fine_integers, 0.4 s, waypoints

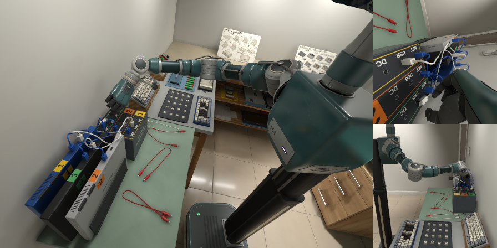R 654 -258 207, 61 3 -79, -6 100 -1, 13, tips 15 27 125, 15 66 126, 6 44 74, -10 40 66, -21 39 60. Base. Camera 440 329 716, -14 -72 -68, -99 4 16
65428,-25829,20700,-821,24873,128,1252,1460,2745,12470,1508,6615,12557,630,4380,7429,-1006,4005,6592,-2149,3872,5973,0,0,0

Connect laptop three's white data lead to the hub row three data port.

68020,-24553,18570,-6207,22561,1602,1308,1477,2747,12475,1540,6611,12553,624,4378,7437,-1009,4011,6550,-2125,3866,5974,5,-15,-5
